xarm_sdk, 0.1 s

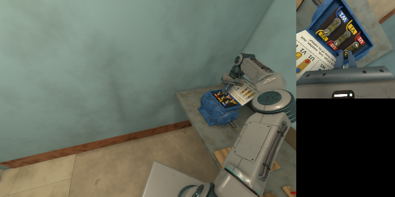R 736 -83 213, 0 -1 -100, -2 100 -1, 12. Base. Camera -2 181 749, 64 26 -73, 38 -92 0
arm.set_servo_cartesian([735.9, -83.3, 213.1, -179.6, -0.1, -178.8])
arm.set_gripper_position(95)
base.move(0.0, 0.0, 0.0)

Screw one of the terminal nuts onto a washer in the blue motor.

arm.set_servo_cartesian([736.2, -82.5, 209.7, -179.8, 0.1, -178.7])
arm.set_gripper_position(0)
